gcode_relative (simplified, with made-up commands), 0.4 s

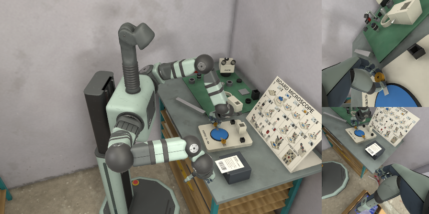R 379 -307 253, -48 5 -88, 71 60 -35, 81, tips 13 -10 103, 18 89 104, 3 90 105, -11 90 102. L 427 240 41, 0 0 -100, 59 -81 0, 22, tips 13 -22 105, 20 -57 105, 5 -57 105, -9 -33 55. Base. Camera 432 -1028 1209, -19 75 -64, 98 21 -4

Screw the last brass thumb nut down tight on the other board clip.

T2 G91 G1 X0.1 Y0.3 Z0.7 A0.1 B0.1 C-1.1 S4.6
T2 M100 (thumb) 0.6 -12.4 -4.2
T2 M100 (index) -0.7 6.0 -2.0
T2 M100 (middle) 0.1 6.1 -2.4
